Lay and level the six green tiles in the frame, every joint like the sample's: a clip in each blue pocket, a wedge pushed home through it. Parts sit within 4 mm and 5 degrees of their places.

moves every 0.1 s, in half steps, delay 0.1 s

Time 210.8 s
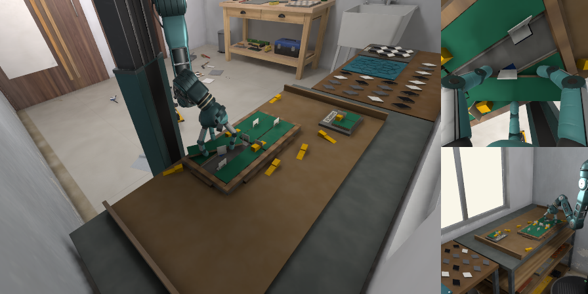C541 R489628403504600491403506524090t500447652i546527652m454527652e458608466

Rm500500501
Rt500502500i497499500m503498501
Rt500508500i493496500m508495501
Rt500512500i489494500m511494500
Rt500512500i490494500
Rt500500499i499500500m501499500
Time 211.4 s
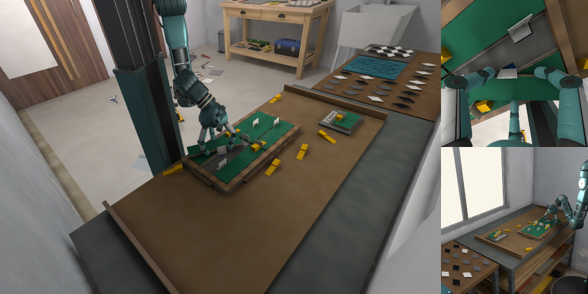C541 R489628404504600492403506524078t500454653i540523652m457525652e458608466

Rt500502499i496498499m506496499
Rt500506498i491495497m512493498
Rt500509499i488493497m515491498
Rt500508499
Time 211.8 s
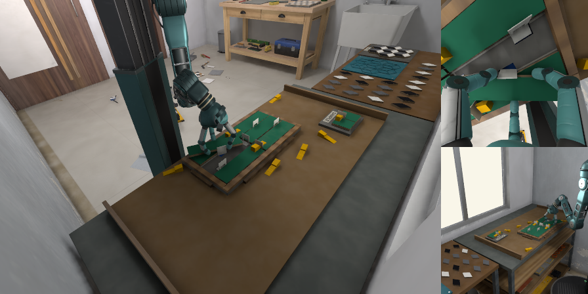C541 R489628403504600492403506524074t500457652i538522652m457525652e458608466

Rt500510499i488493498m517490498
Rt500509498
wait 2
R500500500
R500496500
R500494498
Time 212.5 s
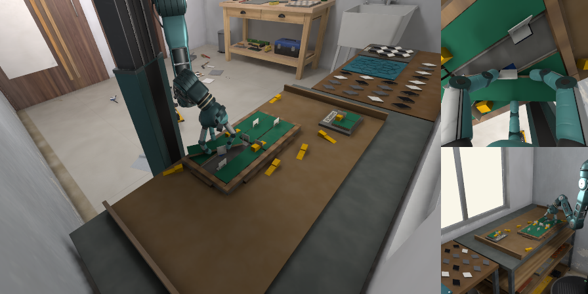C541 R489628403504600492403506524070t500460652i534520652m457525652e458608466

R500490498
R500486500
R500484500i494497498m519489496
R500482500t500505499i493497498
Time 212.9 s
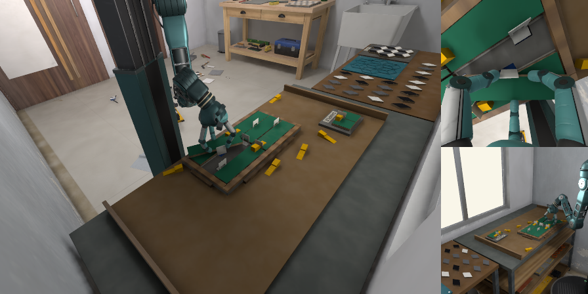C541 R489626403504600491403506524065t500462651i531518651m458524653e458608465

R500480500i492496497m517490496
R500478500
R498474498
R491474487502502500500t500508499i491495498m513492497
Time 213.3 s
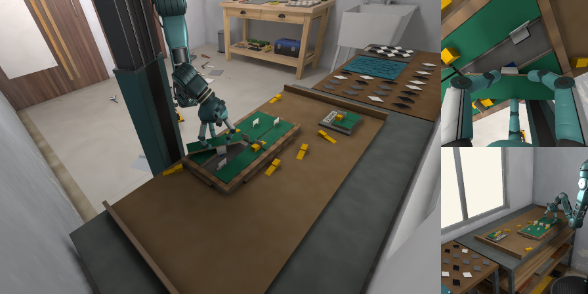C541 R489622403504599491403506524054t500465651i528516650m466519651e459608463

R479480472502502502500t500508499i493496499
R465488449502502502500t500495503i508505504m494504504
R470496457t500492503m491505504
hold
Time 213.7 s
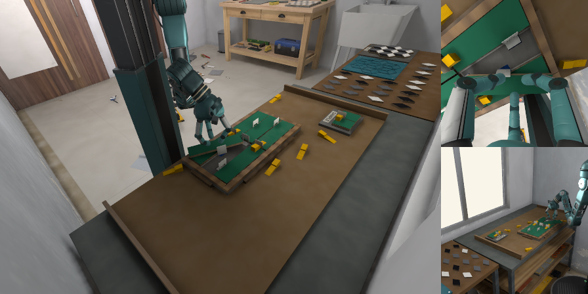C541 R485618398504600492403506525037t500471650i522513649m477513649e459606455

hold
hold
R505502508502500502500t500497500i503502500m497502500
R509504511504500502500t500491500i508504500m492505500
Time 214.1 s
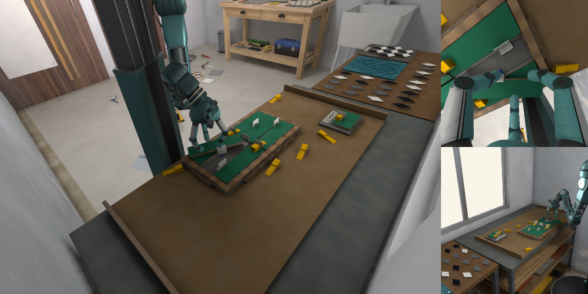C541 R483618395504600492403505525055t500464653i531518653m469518652e458605453

R511504513504500502500t500486500i512507500m488507500
R511504515504500502500t500483500i514508500m485508500
R511504515504500502500i511506500
R511504515504500502500
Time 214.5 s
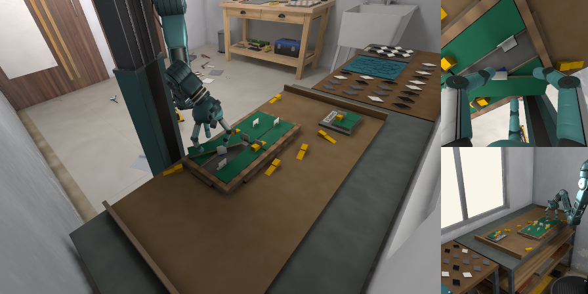C541 R485619398502600495403504525082t500450653i542524653m458524653e459605454

R513504515504500504500
R513504515504498504500
R511506513504498502500
R509508511504500502500
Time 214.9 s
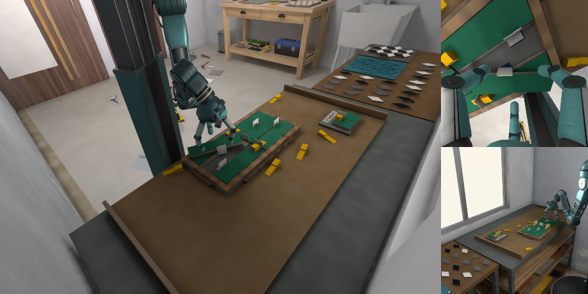C541 R488619401500600498403501525095t500444653i548528653m452528653e460606455

R505512508
R502516502
R500520500
R500520500
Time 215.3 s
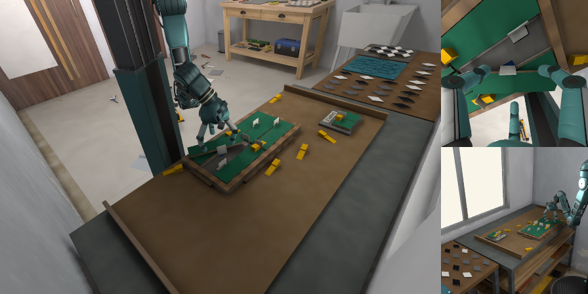C541 R489622402499600500403499525095t500444653i548528653m452528653e461606457

R500520500
R500520500
R500520500
R500518500
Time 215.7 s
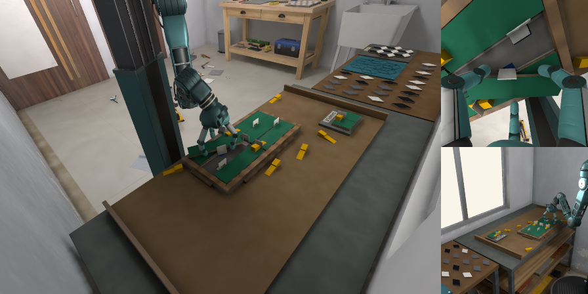C541 R489626402499600500403499525095t500444653i548528653m452528653e460607459

hold
R500504500
hold
hold
Rt500502500i498499500m502499500
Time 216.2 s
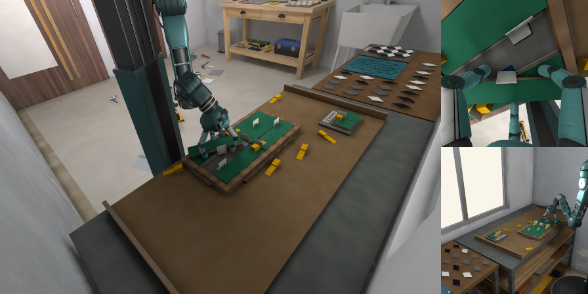C541 R489629402499600500403499525095t500444653i548528653m452528653e460607461

Rt500508500i493496500m507496500
Rt500511500i490494500m510494500
Rt500512500i490494500m510494500
Rt500512500i490494500m498501500
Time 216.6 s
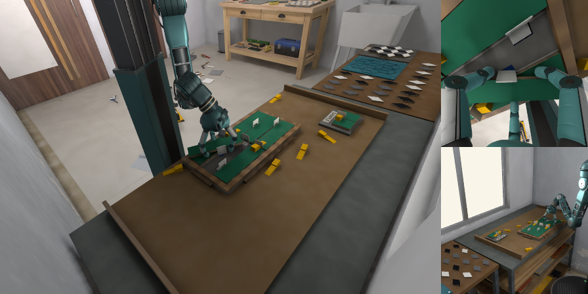C541 R489629403499600500403499525083t500451653i543525653m456526653e460607461

Rt500502499i498499499m503498499
Rt500505498i493496498m511493498
Rt500509497i488493496m519489496
Rt500511497i486492496m520489496
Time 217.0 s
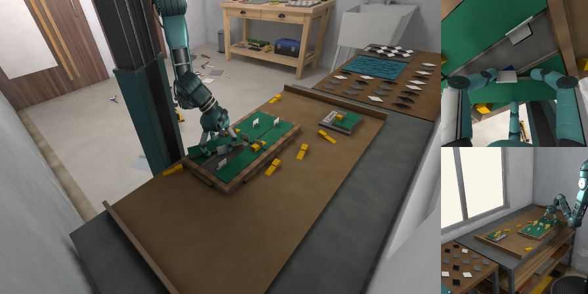C541 R489629402499600500403499525072t500457652i536521652m457525652e460607461

Rt500510498
Ri489493497
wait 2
R500496500
R500492500
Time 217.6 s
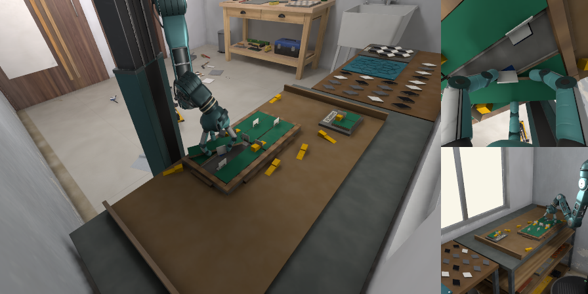C541 R489629402499600500403499525070t500459652i534519651m457525652e460607461

R500490500
R500488500
R500488500
R498484500
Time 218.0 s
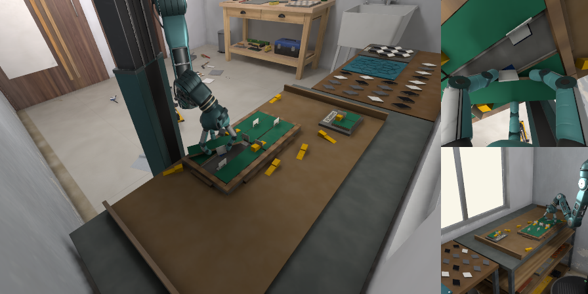C541 R489627402500600500403500525069t500459652i534519651m457525652e460607460

R498480500
R500478500
R500478500
R500478500
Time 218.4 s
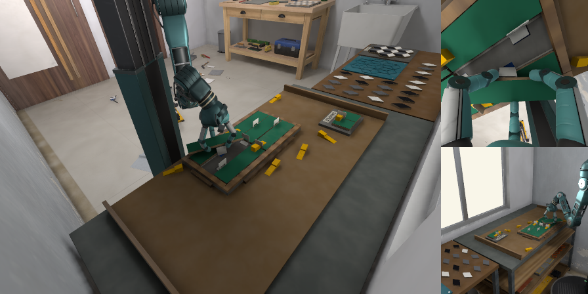C541 R489624402500600500403500525069t500459652i534519651m457525652e460606458

R500480500
R500484502
R500490500
R500494500
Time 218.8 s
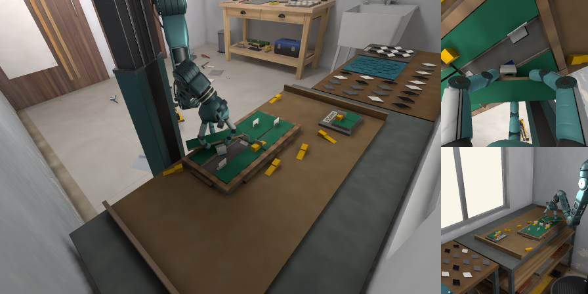C541 R489620402499600500403500525069t500459652i534519651m457525652e461606455

R500498500
hold
hold
R489498485
R475498468500502500500
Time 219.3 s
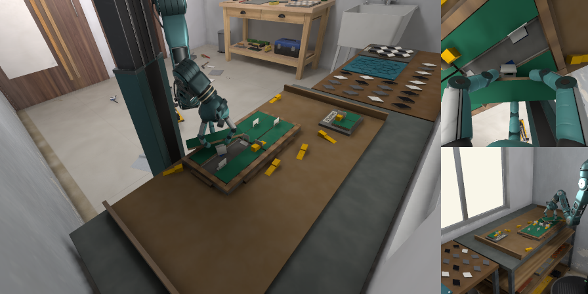C541 R489620402500600500403500525069t500459652i534519651m457525652e461606455

R461498447
R452498434500504500500
R445498423500504500500
R440496419500506500500
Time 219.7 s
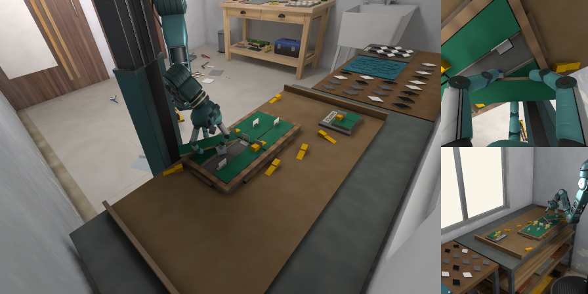C541 R482620393500600500404500526069t500460652i533519651m457525652e459603448

R438496417500506500500
R440496417500506500500
R440496417
R440496419498504500500
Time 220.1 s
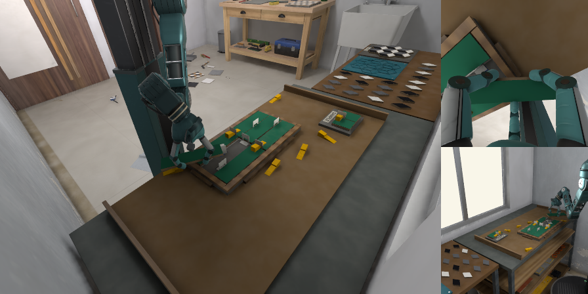C541 R470619376500600501405500530069t500460652i533519651m457525652e454597436

R440496419498506500500
R440498417498506502500
R440508419498504502500
R445520427498504500500
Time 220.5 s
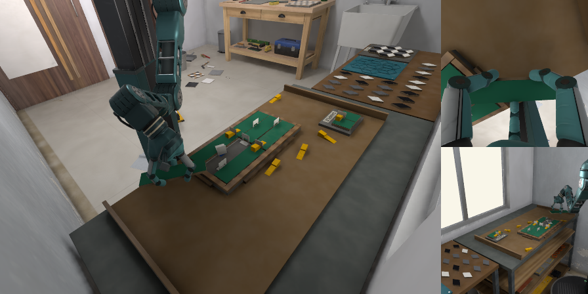C541 R457619359500600500406500533069t500460652i533519651m457525652e448588424

R464544453498504500500
R484558477
R498558496
R502542500
